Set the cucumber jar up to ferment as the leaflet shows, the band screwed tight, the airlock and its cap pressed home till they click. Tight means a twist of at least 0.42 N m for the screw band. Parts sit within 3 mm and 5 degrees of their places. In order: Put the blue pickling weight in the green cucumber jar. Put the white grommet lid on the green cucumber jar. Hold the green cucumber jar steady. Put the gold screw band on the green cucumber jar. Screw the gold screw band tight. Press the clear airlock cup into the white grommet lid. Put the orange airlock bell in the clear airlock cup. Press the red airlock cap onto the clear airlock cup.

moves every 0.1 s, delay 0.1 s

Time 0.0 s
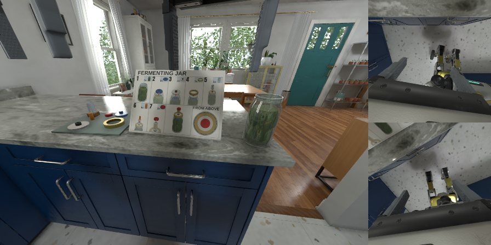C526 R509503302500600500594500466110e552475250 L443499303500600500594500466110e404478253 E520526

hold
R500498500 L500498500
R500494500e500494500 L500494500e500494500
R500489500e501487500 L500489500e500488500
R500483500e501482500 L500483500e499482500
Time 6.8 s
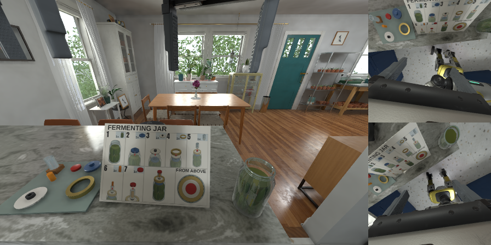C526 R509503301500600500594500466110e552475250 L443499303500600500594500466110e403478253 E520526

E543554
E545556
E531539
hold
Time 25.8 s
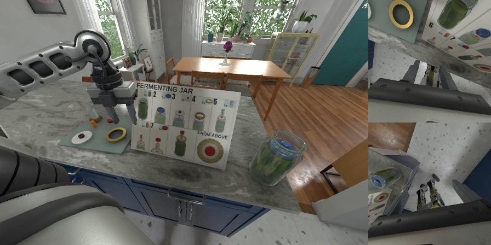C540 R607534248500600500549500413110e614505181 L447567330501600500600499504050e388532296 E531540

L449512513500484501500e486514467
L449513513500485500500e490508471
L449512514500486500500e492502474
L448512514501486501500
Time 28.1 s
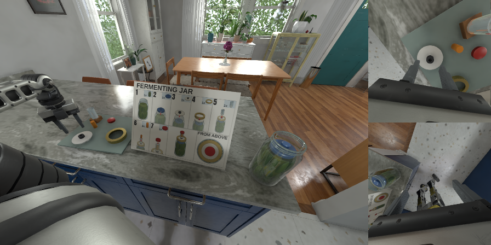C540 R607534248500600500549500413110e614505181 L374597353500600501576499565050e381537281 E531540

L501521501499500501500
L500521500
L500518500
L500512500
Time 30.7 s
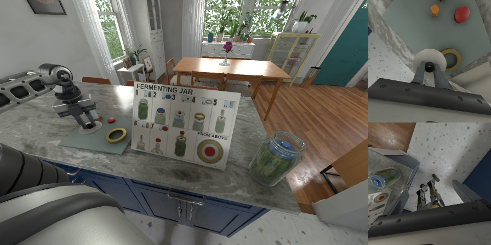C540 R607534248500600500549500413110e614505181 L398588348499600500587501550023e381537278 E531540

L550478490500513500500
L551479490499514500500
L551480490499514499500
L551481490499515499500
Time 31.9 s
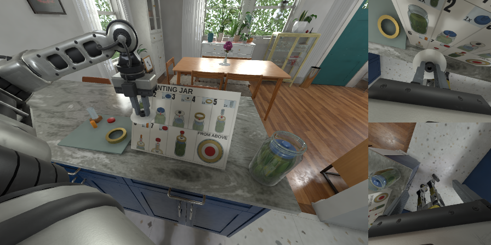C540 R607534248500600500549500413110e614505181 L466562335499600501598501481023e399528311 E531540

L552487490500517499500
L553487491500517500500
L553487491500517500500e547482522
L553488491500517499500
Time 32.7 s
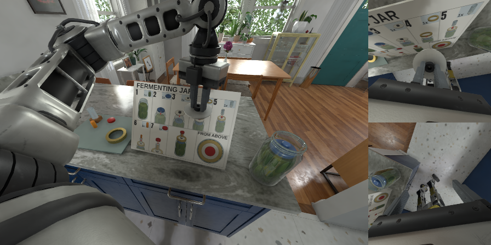C540 R607534248500600500549500413110e614505181 L510551327499600500579501438023e440514330 E531540

L553492491501514499500e551489497
L553493492501514499500
L554494492500513499500
L554496492500512499500
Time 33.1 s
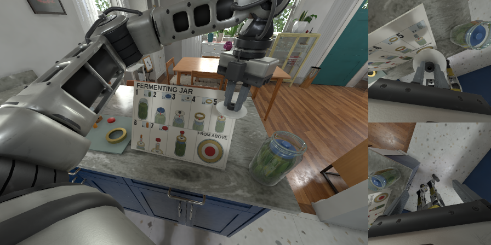C540 R607534248500600500549500413110e614505181 L536548323499600500561501421023e463510330 E531540

L554498492501511499500
L554501492501511499500
L554505492501510500500
L550511493501508500500
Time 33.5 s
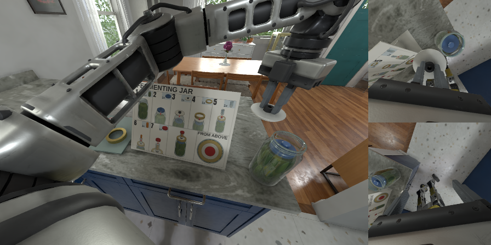C540 R607534248500600500549500413110e614505181 L559547318499600500547500412023e487510322 E531540

L544518494501507499500
L529521498500505499500
L515520500500503499500
L505512502
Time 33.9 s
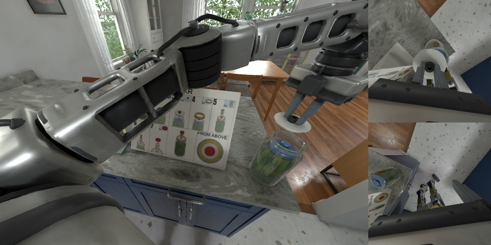C540 R607534248500600500549500413110e614505181 L575555316499600500538500408023e504513310 E531540

L501505501
hold
hold
hold
L499501494
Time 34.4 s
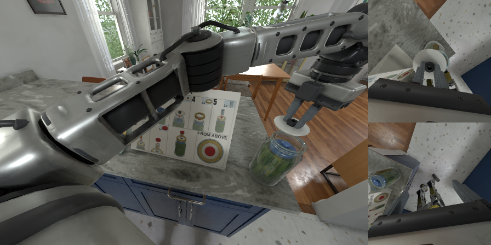C540 R607534248500600500549500413110e614505181 L576557316500600501538501407023e505515309 E531540

L499503488
L500505485
L500506486
L500512491
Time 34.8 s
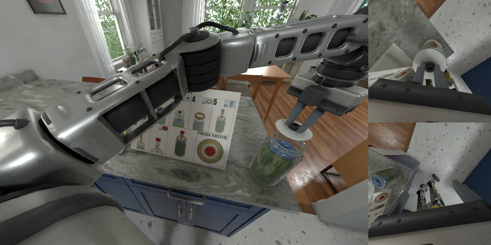C540 R607534248500600500549500413110e614505181 L576558312500600501538501407023e505515310 E531540

L500517497
L500517500
L500514501
L500508500
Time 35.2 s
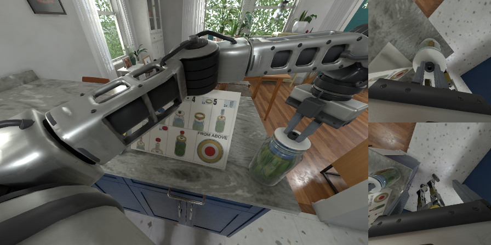C540 R607534248500600500549500413110e614505181 L576565310500600500538500407023e504518311 E531540

L500502500
hold
hold
L500500500500500500517
hold
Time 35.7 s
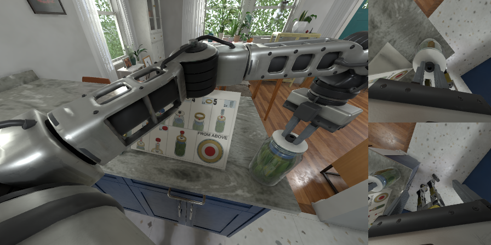C540 R607534248500600500549500413110e614505181 L576567310500600500538500407023e504519312 E531540

hold
hold
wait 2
R504510504502496497500 L499487500
R509522508504492494500e505515498 L496475501500498500500
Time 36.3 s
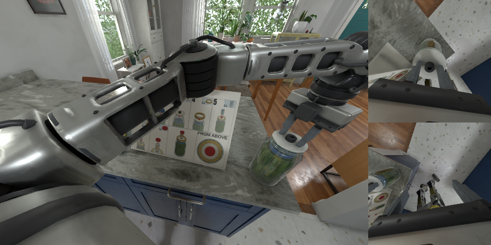C540 R607534248500600501549500413110e614505181 L576566310500600500538500407040e504519312 E531540

R513534512506488491500e507523497 L485468503500496500500
R515541517508485488500 L471468505500494500500
R512543522511483487500 L458475507500493500500
R508542524512482488500 L450484506500492500507e454489527
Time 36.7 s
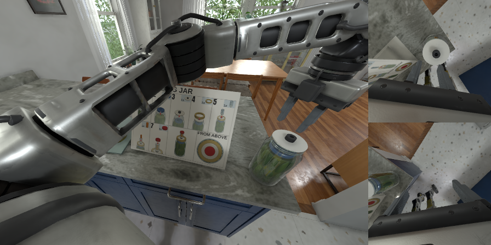C540 R613550254514598512565500424110e616513179 L567553311500600501544501410040e498513315 E531540

R505539525512482489500 L446492506500490501500e449494526
R501536526513482489500 L445497506499489501514e450497522
R497534528515482490500 L444500506499488501500
R493531528515482491500 L444502505499487501511
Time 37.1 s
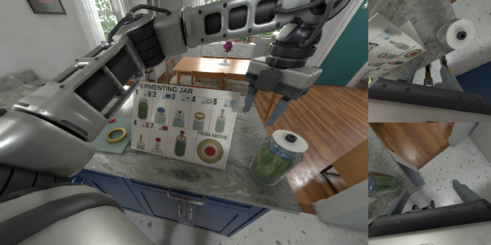C540 R614566265523591535583500445110e617521176 L544549314500600501557501418056e477510326 E531540

R488526528515482492500 L445504505499486501500
R484523528516482494500e501514499 L445505506500486501513
R481521528517482495500e502514499 L445506506500486500500
R479519526517482496500e502511502 L445507505499485500512
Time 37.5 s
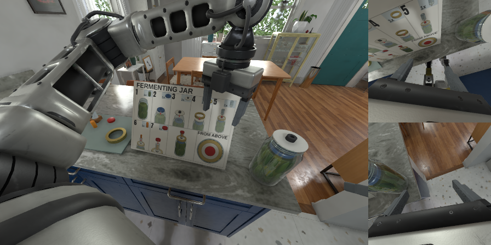C540 R609578277520578560595500469110e617527175 L520551316500600501572501431080e454511331 E531540

R475516524517482497500 L445508506499484501500
R472513523517482498500 L446509507499484501510
R469511520517482499500 L446510507499484501500
R468510517517483500500 L446510507499484501506
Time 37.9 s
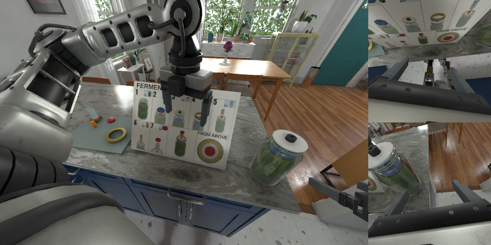C540 R598584288504559580600500495110e618531178 L497554319500600501586500450102e430516328 E531540

R468508512516484501500 L449510507500485500500
R469506508514485502500 L452510508500485500500
R474504504511487502500 L452510509500485501500
R480503502508490502500 L450511510500485501500
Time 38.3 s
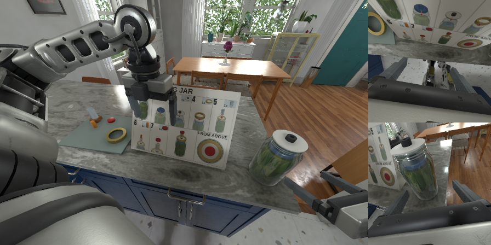C540 R584588292483540590598500519110e619537181 L475559322500600500596500471108e408524318 E531540

R489502501505494501500 L448512511500485501500
R495501500 L448513513500485500500
L449515515500485500500
L450516516500485501500e479512463
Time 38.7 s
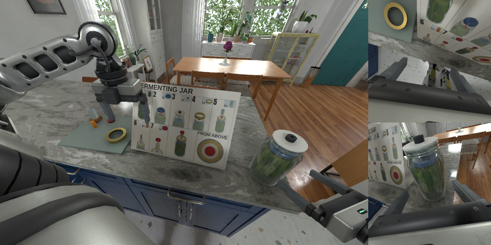C540 R580588293476534591597500526110e619542181 L452564328500600500600500493108e391531301 E531540

L452517518500486501500e485512468
L453517521500487500500e489510473
L455520524500488500500
L458523526500488501500
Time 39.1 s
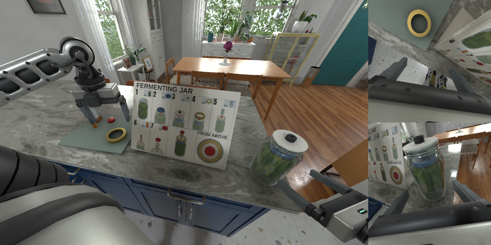C540 R580588293476534591597500526110e619542181 L431572336500600500599500514108e384536287 E531540

L464527530500489501500
L471531533501490500500
L480536532501492500500
L489540529501493501500
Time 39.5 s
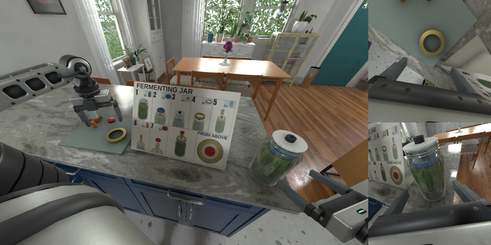C540 R580589293476534591597500526110e619542181 L416585349500600499595500530108e383535284 E531540

L497537521501495501500
L501529511501496500500
L502517504
L502507501
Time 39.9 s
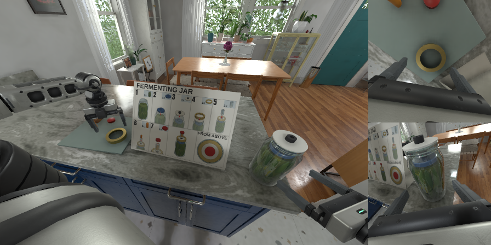C540 R580589293476534591597500526110e619542181 L414599356500600499593500537108e385534290 E531540

hold
hold
hold
hold
R498501510 L501508501
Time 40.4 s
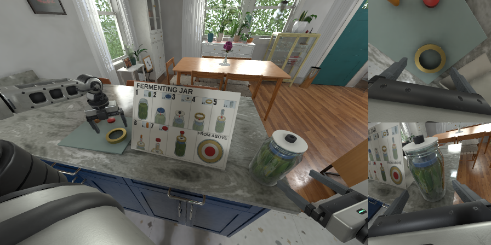C540 R580589293476534591597500526110e619542181 L415600356500600500593500537108e385534291 E531540

R495502520 L501517501
R494504527 L500522501e503503504
R493505528 L500522500e503504505
R493504526 L501517500
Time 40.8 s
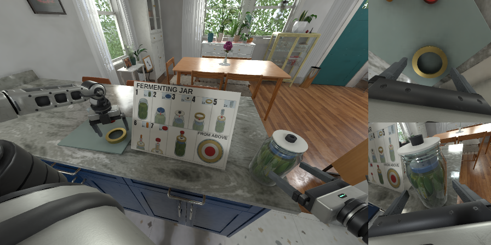C540 R578589300476534591597500526110e621544189 L415605356500600500593500537108e386534292 E531540

R494503522 L500512500
R496503517 L499507500
R497502512 L500502500
R498501507e500500509 L501500500
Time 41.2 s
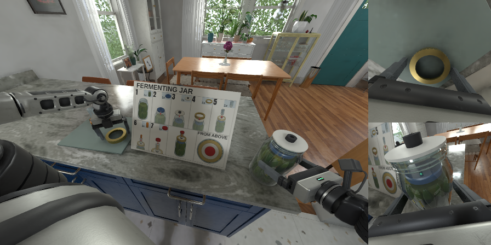C540 R575591310476534591597500526110e621546201 L415611356500600500593500537108e386534293 E531540

R499500503e500499505 L501501500
R500500501e500499502
Re500499501
hold
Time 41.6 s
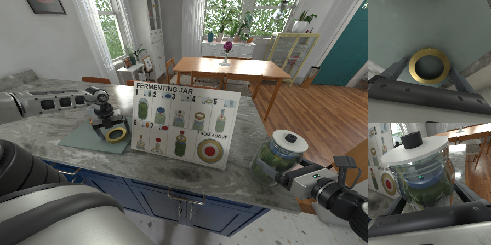C540 R575591312476534591597500526110e621546203 L415611356500600500593500537108e387534293 E531540

R500500500500500500460 L500500500500500500460
R500500500500500500460 L500500500500500500460
R499500501500500500460 L500501500500500500460
R499500501500500500490 L500501500500500500490
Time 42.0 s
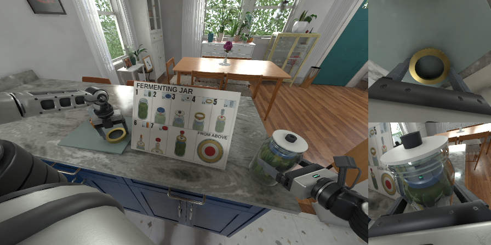C540 R575591312476534591597500526103e621546203 L415612356500600500593500537091e387534294 E531540

R499500501500500500490 L500500500500500500490
R499500501500500500490 L500500500500500500490
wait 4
L499488499500498500500
L500473497500495500500
L501461492500491500500
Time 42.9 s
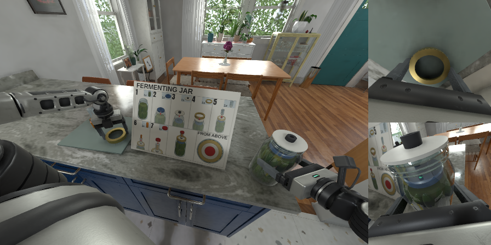C540 R575591312476534591597500526103e621546203 L415610356500600500593500538092e386534293 E531540

L504454485499487500500
L510453478499483500500
L518456474499481500500e496506488
L526461472499478500500
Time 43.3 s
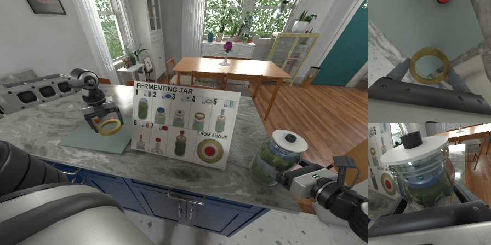C540 R575591312476534591597500525103e621546204 L417591350500600500584500554091e383534286 E531540

L532466473499476500500
L537470474499475500500
L542473475499473500500
L545476477499471499500
